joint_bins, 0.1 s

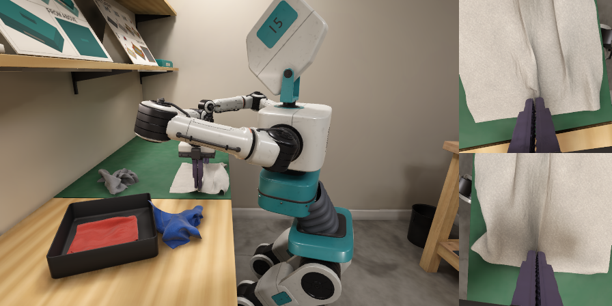R joints 102 36 -98 98 -78 85 -51, 465 -144 31, -2 5 -100, 93 37 0, 2. L joints 109 37 -103 121 -78 78 13, 366 106 30, 2 -5 -100, -93 -37 0, 3. Torso joints 224. Base. Camera -83 875 443, 37 -88 -31, -92 -39 2

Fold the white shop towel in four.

130 127 130 126 130 131 127 0 130 129 130 127 132 131 126 0 128 128 128 128
